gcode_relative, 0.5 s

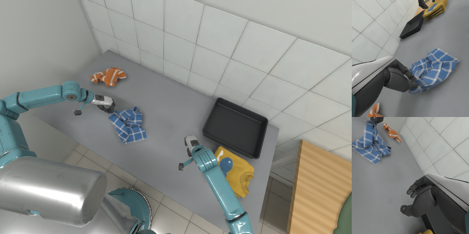R 513 -228 932, 1 0 -100, 82 57 0, 34, tips 15 22 124, 21 71 125, 4 72 125. L 513 249 904, 0 0 -100, -71 71 0, 0, tips 17 -40 125, 21 -54 126, 2 -47 124. Base. Camera 250 -228 1692, 45 16 -88, 45 -89 7

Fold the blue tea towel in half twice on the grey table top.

T1 G91 G1 X0.0 Y0.0 Z0.0 A0.0 B0.0 C0.0 S34.3
T2 G91 G1 X-0.6 Y1.9 Z-2.0 A0.0 B0.0 C0.0 S0.4
